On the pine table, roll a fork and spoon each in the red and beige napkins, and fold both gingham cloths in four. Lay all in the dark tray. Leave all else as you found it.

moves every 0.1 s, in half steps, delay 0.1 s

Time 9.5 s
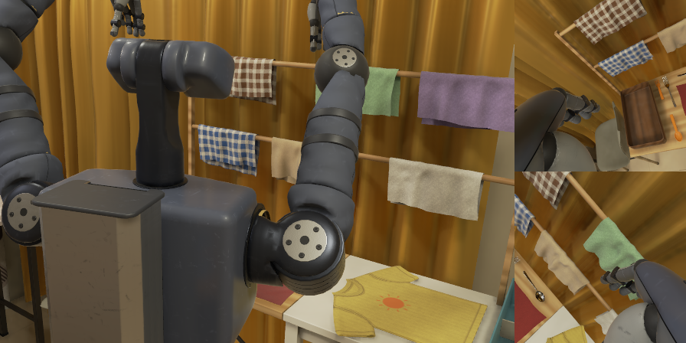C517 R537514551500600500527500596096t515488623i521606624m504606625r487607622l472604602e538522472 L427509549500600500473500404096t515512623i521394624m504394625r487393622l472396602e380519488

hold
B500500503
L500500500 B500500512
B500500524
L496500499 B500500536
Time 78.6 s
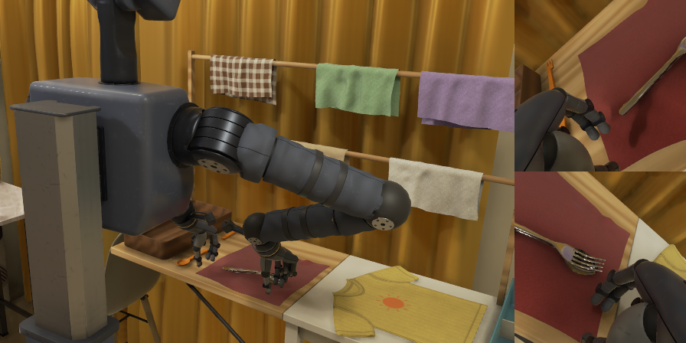C517 R517663538500600500556500583032t515523624i523570625m506570625r490540566l479539560e565584475 L470663572500600500444500417032t515477625i524430626m506429625r490460566l478461560e395594601

hold
hold
R500502500 L500504500
R501506502 L500506500
R501510502 L502510499
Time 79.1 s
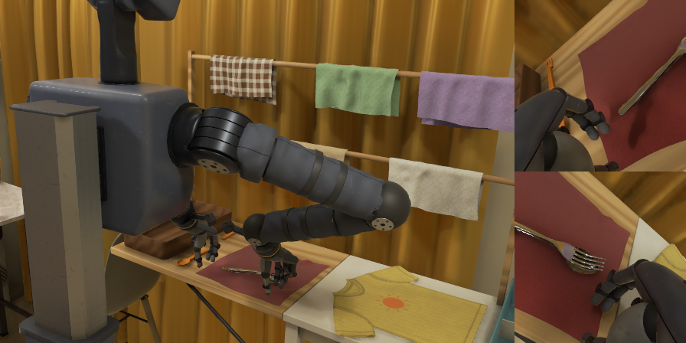C517 R517663538500600500556500583032t515523624i523570625m506570625r490540566l479539560e565584474 L470663572500600500445500417032t515477625i524430626m506429625r490460566l478461560e395595600

R501514502 L502514501
R501518504 L502518501
R501518504 L502518501
R501516502 L502518501
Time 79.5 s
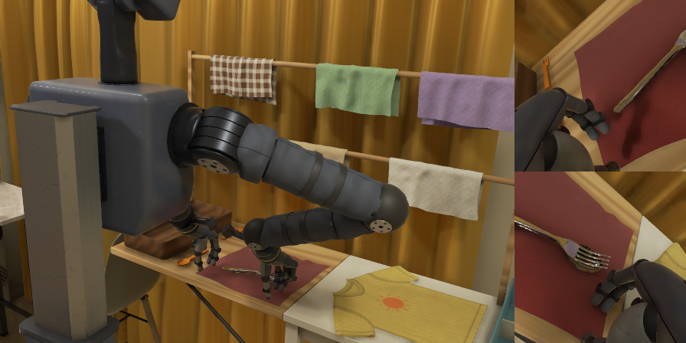C517 R517667539500600500556500583032t515523624i523570625m506570625r490540566l479539560e564585475 L471667572500600500445500417032t515477625i524430626m506429625r490460566l478461560e395596599

R501516502 L502516501
R501512502 L502512501e504500501
R501508502 L501508502
hold
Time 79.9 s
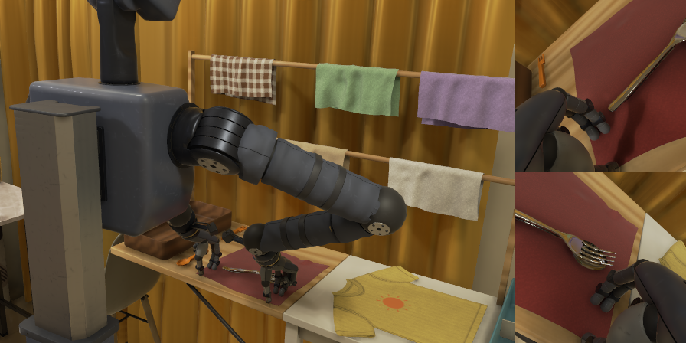C517 R518670539500600500556500583032t515523624i523570625m506570625r490540566l479539560e563587476 L471670573500600500445500417032t515477625i523430626m506429625r490460566l478461560e396597599

hold
Rt500503500i500498500m500498500 L500502500t500497500i500502500m500503501
Rt500507499i500497499m500497499r500500499l500500499 Lt500493499i500503500m500502500l501500499
Rt501516497i500493499m500493498r500500497l500500497 Lt501486497i499507499m500505499r500500498l501500497
Rt502522494i499490498m500490497 Lt500499500i500501500m500501500r500499500l500501500
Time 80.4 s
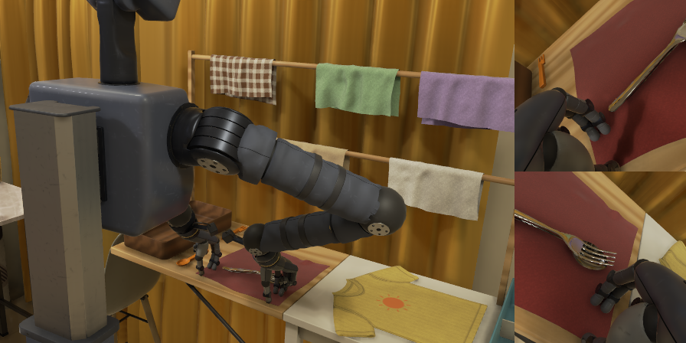C517 R517670539500600500556500583029t515524624i523569625m506568625r490540566l479539560e563587476 L472670573500600500445500417028t515474625i523432626m506431625r490460566l479461560e396597599

Ri499491498r500500497 Lt500501501i500502500m500503500
Rt501511496i499492498m500493498r500500497l501501498 Lt500498500i500503500m500502500r500499500l500500501
Rt500505499i500495499m500495499l501501498 Lt500499500i501502500m500502500r500500501
Rt500504499r500500497l501501498 Lt500496499i500502499m500502499
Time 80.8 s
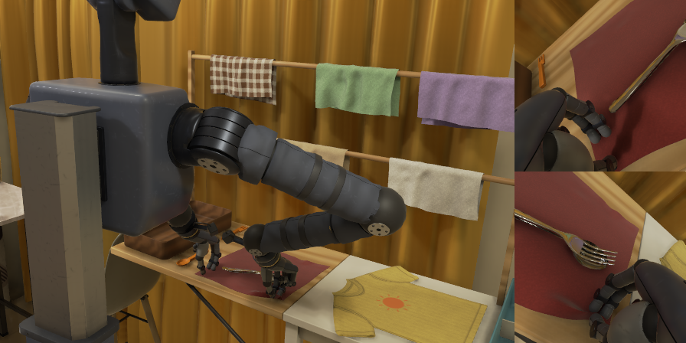C517 R518670539500600500556500583000t517545619i522559623m506558622r490540562l479540557e563587476 L472670573500600500445500417020t515470624i523435625m506434625r490459566l478461560e396597599

Rt500505499i500495499m500496499r500500497l500500498 Lt501489497i499506498m500506498r500500498l500500498
Rt500503500i499496500m500497500l500500498 Lt501482494i499509497m500509497r500500497l501500497
Rr499501497l500500498 Lt501484494
Rt500506499i499494499m500495499l500500498 Lt501489496i499506499m500506498r500500497l501499497
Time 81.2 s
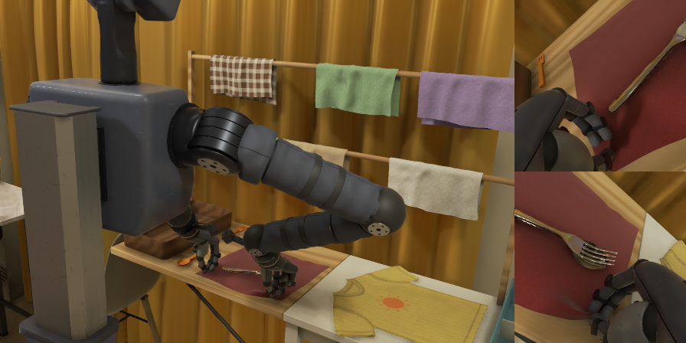C517 R518670539500600500556500583000t516545620i523558624m506556623r491540559l479540554e563587476 L471670573500600500445500417004t516459621i523441623m506440623r490459564l479461558e396597599

Rt500504499m500496499l500501498 Lr500500497
Rt500500501i500496499m500497499r500501498 Lt499513505i501494502m500495503r500500503l500500503
Rt500501500i500495499l500501499 Lt500506503i501498501m500499502r500500502l500501503
Rt501508497i499492498m499494498r500502499 Lt499510505i501498502m500498503r500500504l500501504
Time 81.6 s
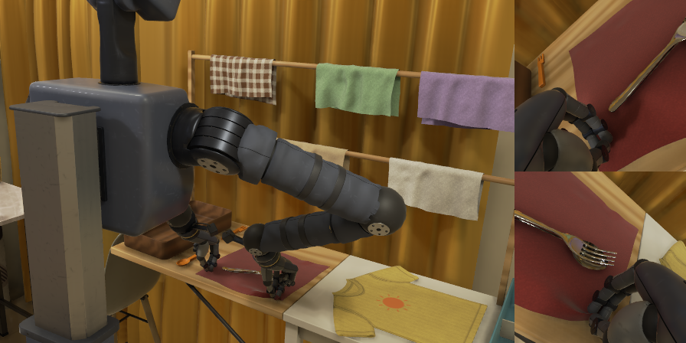C517 R518670540500600500556499583000t516545621i523558625m506556624r490541557l478541552e563587476 L471670573500600500445500417000t516454620i522443624m506444622r490460562l479460556e396597599

Rt501511495i499492497m499493497 Lt500501501i500499501m500499501
Rt501510496 Lt501491498i499504499m500503499r500500499l500500499
Rt501509497i499493498m500495498 Lt500499500i500501500m500501500r500500501l500500501
Rt501507498i499494498 Lt500494498i500504499m500504499r500500499l500500499
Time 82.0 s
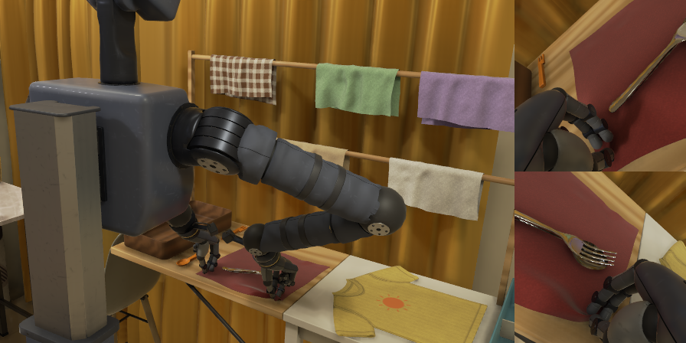C517 R518670539500600500556499583000t516544621i524556624m506554623r490543556l478542551e563587476 L471670573500600500445500417003t516460623i523442625m506442625r490460565l479461559e396597599

Rt501509497i498493498m500494498 Lt500494498i500504499m500504499r500500497l501500497
Rt501512495i498492497m499492497 Lt499500502i501502501m500503501r500500501l500500501
Ri498491497 Li501502501m500502501
Rt502513494 Lt499501502i500502501m500503501
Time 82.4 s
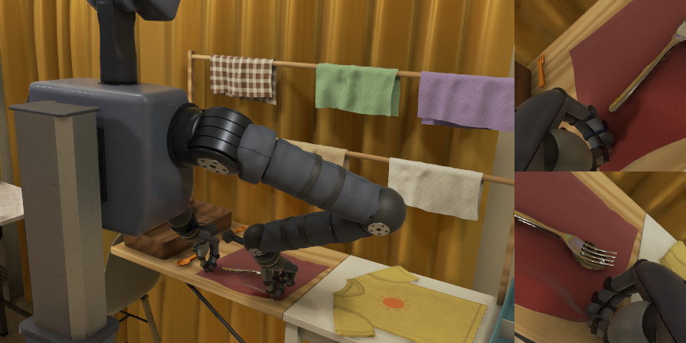C517 R518670540500600500556499583000t516544622i524556625m506554624r490543556l478542551e563587476 L471670573500600500445500417000t516455623i523445624m506446624r490460563l479461557e396597599

Lt500497500i500504500m500504500
Rm500492496 Lt500496500i500505500m500505500
Li500506500m500505500
Ri498491496 Li499504499m500502499
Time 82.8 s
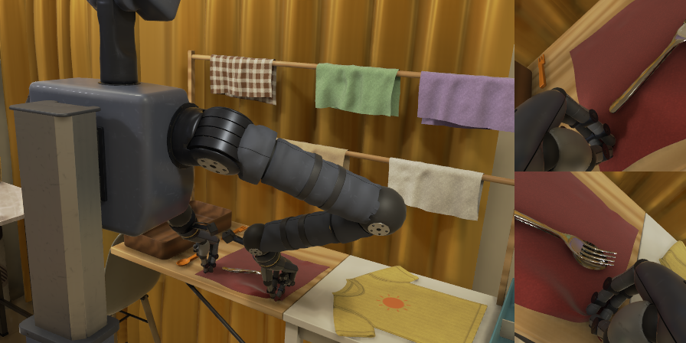C517 R518670540500600500556499583000t515545622i524555625m505554624r490543556l478542551e563587476 L472670573500600500445500417000t515457625i524448626m506448626r490460566l479461560e396597599

Lt501487496i498508498m499507497r500500498l500500498
Lt502479492i497510496m499510495r500500497l501500497
Rt502513495 Lt502474489i496513494m499513493
Lr500500497l501499497
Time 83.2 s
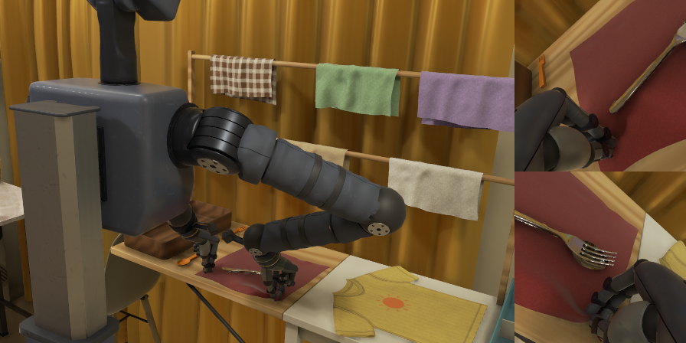C517 R518670540500600500556499583000t516545621i524555625m505554624r490543556l478542551e563587476 L472670573500600500445500417000t515456625i525451625m506450626r490460565l479461558e396597599

Lr500500497
Ll501500498
Lm502508496r500500497l500500498
L500498500l500500498
